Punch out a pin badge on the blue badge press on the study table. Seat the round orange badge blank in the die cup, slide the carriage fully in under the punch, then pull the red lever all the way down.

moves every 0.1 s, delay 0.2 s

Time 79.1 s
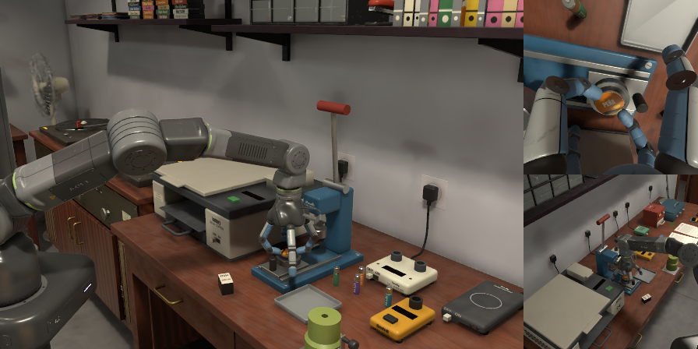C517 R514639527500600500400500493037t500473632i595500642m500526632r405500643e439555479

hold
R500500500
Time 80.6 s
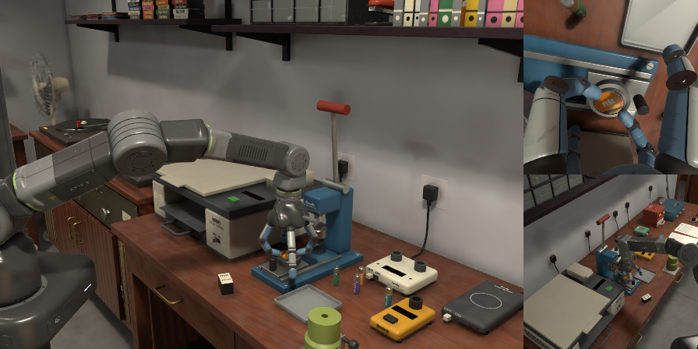C517 R514640527500600500400500493039t500471632i596500642m500527632r405500643e439555479

Ri513500492m500511507r487500491
Rt500493503i511500492m500511506r487500491
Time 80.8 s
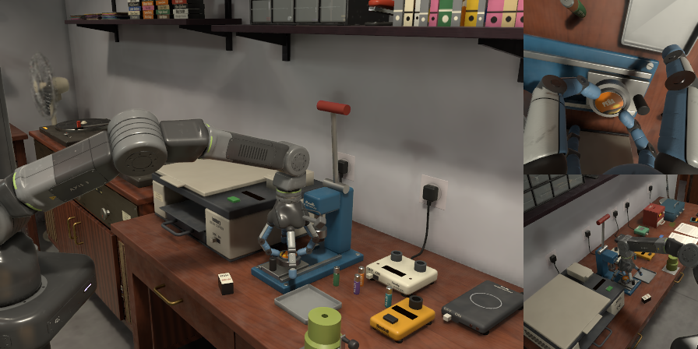C517 R514640527500600500400500493043t500470632i595500642m500529632r405500643e439555479

Rt500496500i509500493m500511505
Rt500499499i507500494m500511505r494500496
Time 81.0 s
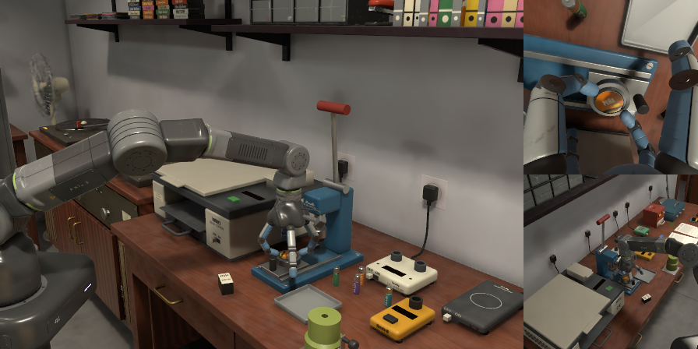C517 R514639527500600500400500493050t500466635i604500637m500532635r397500638e439555479

Rt500502500i504500497m500511505r495500496
Rt500502501i503500498m500511505
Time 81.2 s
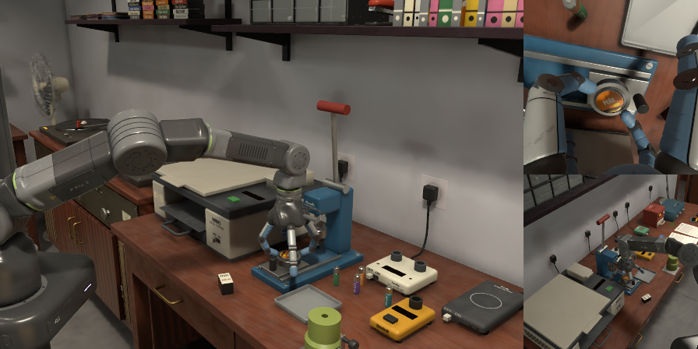C517 R514639527500600500400500493055t500462636i609500633m500533636r390500633e439555479

Rm500511505
Rt500500501i501500499m500504502
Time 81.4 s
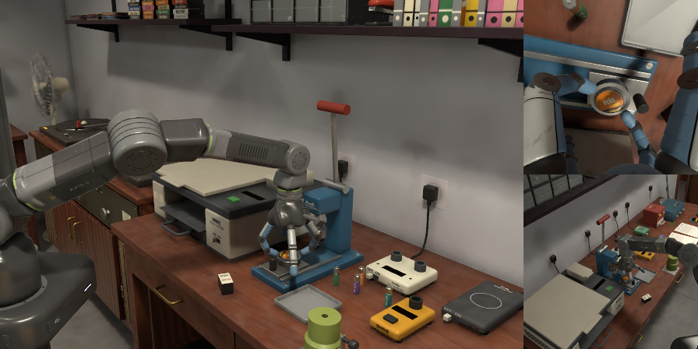C517 R514638527500600500400500493055t500463636i613500630m500534636r387500631e439555479

R500499500t500500501m500495498
R499493500m500493497
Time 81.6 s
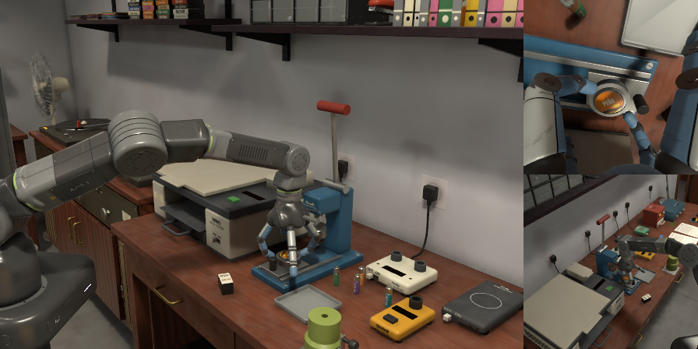C517 R514639527500600500400500493063t500464636i614500629m500542640r386500629e439555479

R499486500
R495482499501503500500
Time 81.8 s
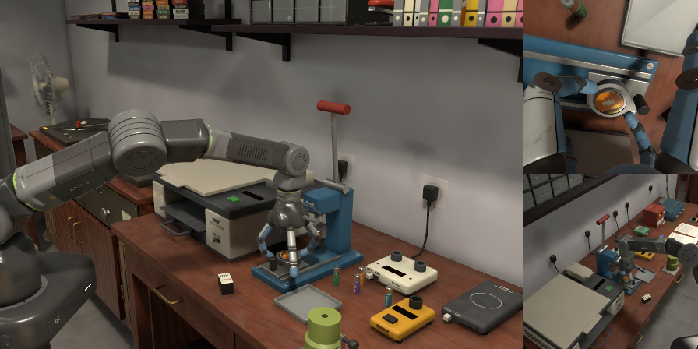C517 R514639527500600500400500493062t500464637i614500629m500542640r386500629e439555479

R491482497503507500500
R483487495505513499500
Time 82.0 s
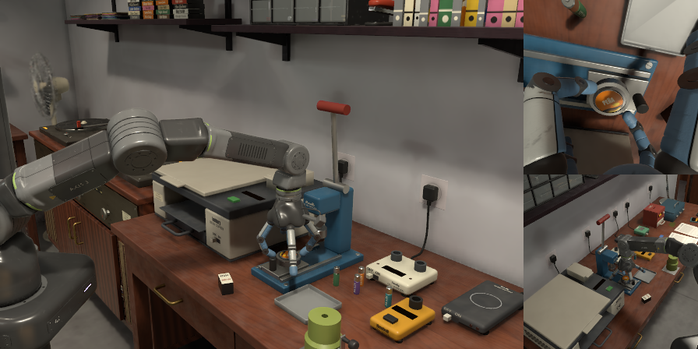C517 R514638527500600500400500493058t500464637i614500629m500538638r386500629e439555479

R476494493507518499500e483472471
R470498492508522498500e480470465
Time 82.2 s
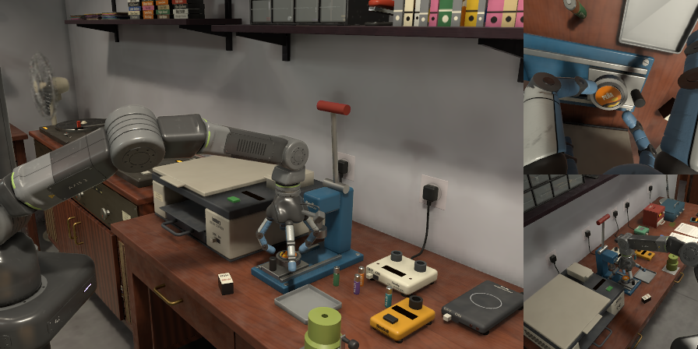C517 R513635527500600501400500495057t500464637i614500629m500537638r385500629e438552478

R467501490509525498500e478473461
R465502490509525498500e476474461
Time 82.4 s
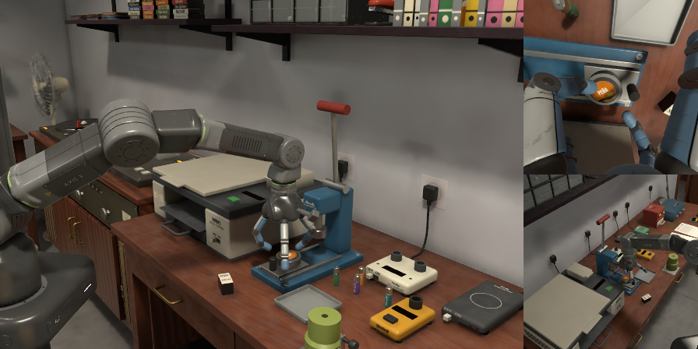C517 R510634526501600504400501503057t500464637i614500629m500537638r385500629e436548474

R465502490510526498500e474474465
R466502491510525498500e473475469
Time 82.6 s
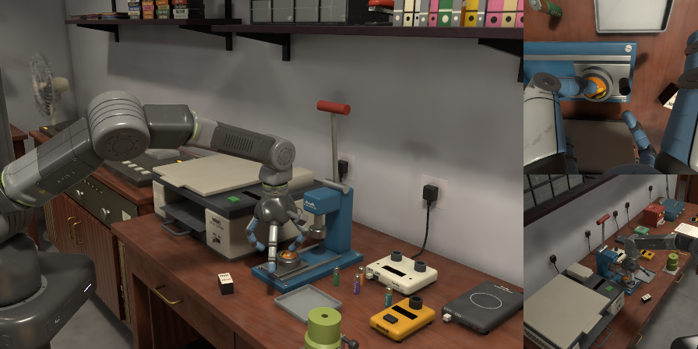C517 R506634525503600508401502515057t500464637i614500629m500537638r385500629e433544469

R467503491509524498500e473478472
R472505492508521499500
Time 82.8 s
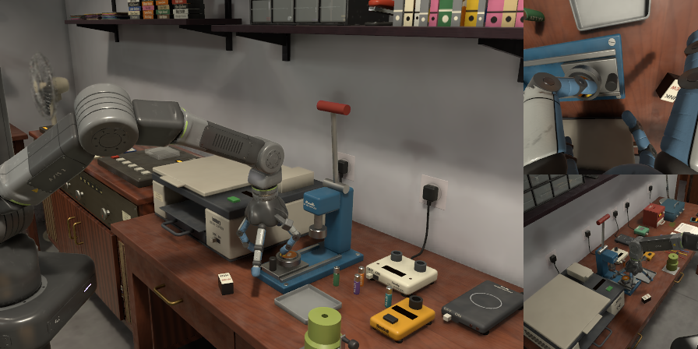C517 R501634524505599512404502528057t500464637i614500629m500537638r385500629e429540463

R477508494506518499500
R485514497
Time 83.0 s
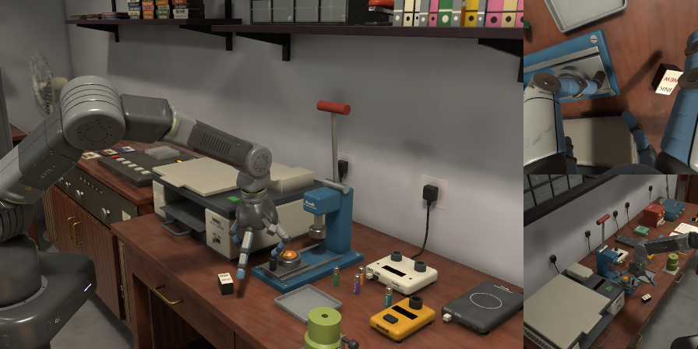C517 R496634522508598517409501541057t500464637i614500629m500537638r385500629e425537459

R492520500503507500500
R500520503
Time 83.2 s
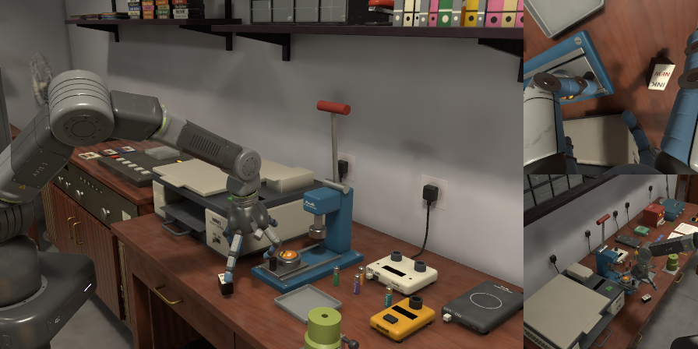C517 R492635521511598519413500550057t500464637i614500629m500537638r385500629e422534456

R506515506501501500500
R513508511
